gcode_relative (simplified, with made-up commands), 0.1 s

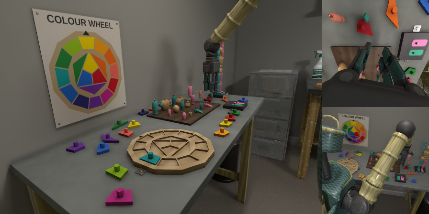R 797 -266 96, -1 0 -100, -100 -6 1, 32. Base. Camera 62 570 297, 80 -53 -27, -56 -83 -4

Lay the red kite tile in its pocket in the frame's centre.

G91 G1 X10.0 Y-18.1 Z-0.1 A-0.1 B0.1 C-5.4 S32.0
